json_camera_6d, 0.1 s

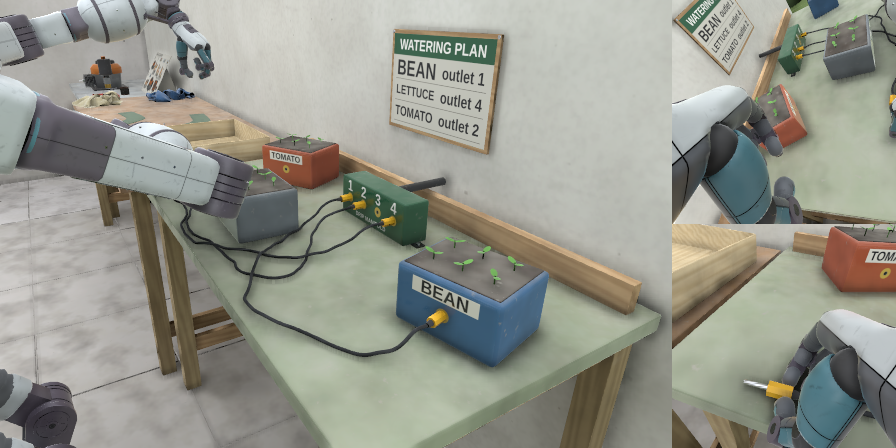R -502 -94 1433, -24 68 69, 84 -21 50, 6, tips 25 38 132, 27 73 135, 9 55 93. L -434 -454 1532, 0 91 40, -87 -20 45, 16, tips 24 -33 133, 26 -84 135, 9 -55 93. Base. Camera 1306, 0 -92 -40
{"right": {"position": [-0.502, -0.094, 1.433], "rotation": [-0.486, -0.701, 0.521, 0.841, -0.213, 0.497], "gripper": 0.006, "thumb": [0.025, 0.038, 0.132], "index": [0.027, 0.073, 0.135], "middle": [0.009, 0.055, 0.093]}, "left": {"position": [-0.434, -0.454, 1.532], "rotation": [-0.496, 0.352, -0.793, -0.868, -0.199, 0.455], "gripper": 0.016, "thumb": [0.024, -0.033, 0.133], "index": [0.026, -0.084, 0.135], "middle": [0.009, -0.055, 0.093]}, "base": [0.000, 0.000, 0.000]}

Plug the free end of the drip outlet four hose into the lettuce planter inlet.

{"right": {"position": [-0.501, -0.091, 1.434], "rotation": [-0.486, -0.700, 0.523, 0.842, -0.214, 0.496], "gripper": 0.003, "thumb": [0.024, 0.041, 0.131], "index": [0.027, 0.070, 0.133], "middle": [0.009, 0.055, 0.092]}, "left": {"position": [-0.434, -0.454, 1.532], "rotation": [-0.496, 0.352, -0.794, -0.868, -0.199, 0.455], "gripper": 0.016, "thumb": [0.024, -0.033, 0.133], "index": [0.026, -0.084, 0.134], "middle": [0.009, -0.055, 0.093]}, "base": [0.000, 0.000, 0.000]}
